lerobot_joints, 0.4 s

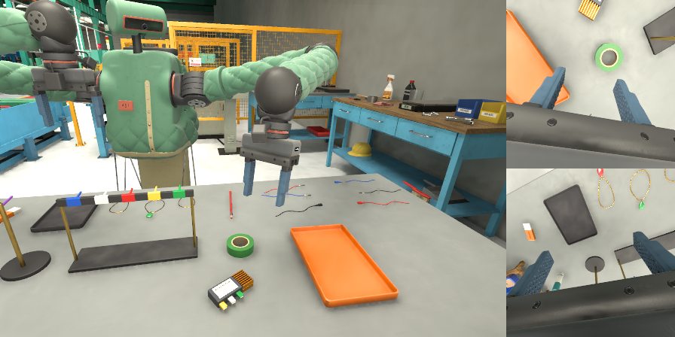R joints 102 27 -83 111 -76 98 -94, 641 35 1074, 0 0 -100, 0 100 0, 110. L joints 122 62 -126 97 105 -72 -7, 808 484 961, 14 -11 -98, -58 -81 0, 67. Torso joints 557. Camera 1289 435 1209, -93 5 -37, 5 100 2
{"right_j1.pos": 101.8, "right_j2.pos": 27.3, "right_j3.pos": -82.8, "right_j4.pos": 111.3, "right_j5.pos": -76.0, "right_j6.pos": 97.7, "right_j7.pos": -94.3, "right_grip.pos": 100, "left_j1.pos": 122.5, "left_j2.pos": 62.4, "left_j3.pos": -126.2, "left_j4.pos": 96.5, "left_j5.pos": 104.9, "left_j6.pos": -71.6, "left_j7.pos": -7.4, "left_grip.pos": 61, "t1.pos": 556.8}

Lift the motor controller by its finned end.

{"right_j1.pos": 101.9, "right_j2.pos": 27.3, "right_j3.pos": -82.8, "right_j4.pos": 111.4, "right_j5.pos": -75.9, "right_j6.pos": 97.7, "right_j7.pos": -94.2, "right_grip.pos": 100, "left_j1.pos": 113.4, "left_j2.pos": 54.7, "left_j3.pos": -122.5, "left_j4.pos": 86.5, "left_j5.pos": 110.1, "left_j6.pos": -64.5, "left_j7.pos": -24.0, "left_grip.pos": 51, "t1.pos": 556.2}
